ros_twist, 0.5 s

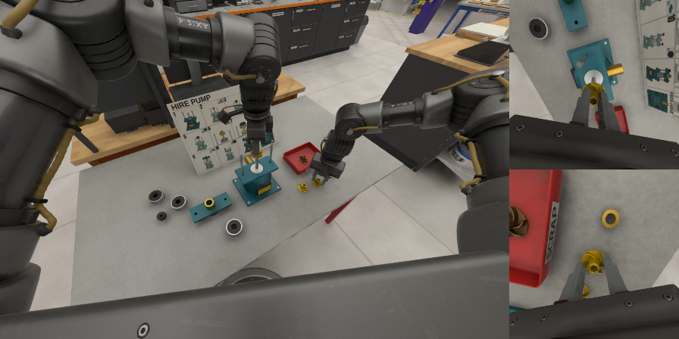R 485 -316 24, 0 0 -100, -59 -81 0, 31. L 502 -54 219, 0 0 -100, 99 -10 0, 14. Base. Head -6 53. Camera 124 -9 607, 60 -7 -79, -11 -99 0

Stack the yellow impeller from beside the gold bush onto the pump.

right_twist: {linear: {x: 0.000, y: 0.000, z: 0.000}, angular: {x: 0.00, y: 0.00, z: 0.00}}
right_gripper: {position: 0.007}
left_twist: {linear: {x: 0.000, y: 0.000, z: 0.000}, angular: {x: 0.00, y: 0.00, z: 0.00}}
left_gripper: {position: 0.007}
cmd_vel: {linear: {x: 0.000, y: 0.000}, angular: {z: 0.000}}
head: {pan: 0.00, tilt: 0.00}
